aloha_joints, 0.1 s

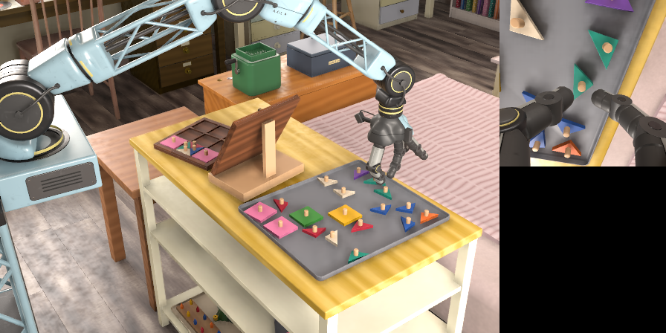R joints 12 64 3 66 -4 51 -26, 892 -147 67, 0 0 -100, 95 31 0, 20, tips 0 -23 176, 30 126 156, 0 20 178, -30 126 156. Torso joints 574. Base. Camera -34 -1352 983, 35 79 -51, 90 -43 -4
[0.202, 1.115, 0.057, 1.144, -0.071, 0.885, -0.451, 0.13, 0.000, -0.023, 0.176, 0.030, 0.126, 0.156, 0.000, 0.020, 0.178, -0.030, 0.126, 0.156, 0.574, 0.000, 0.000, 0.000]

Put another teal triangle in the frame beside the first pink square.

[0.202, 1.119, 0.054, 1.144, -0.072, 0.879, -0.449, 0.13, 0.000, -0.023, 0.176, 0.030, 0.128, 0.154, 0.000, 0.020, 0.178, -0.030, 0.128, 0.153, 0.574, 0.000, 0.000, 0.000]
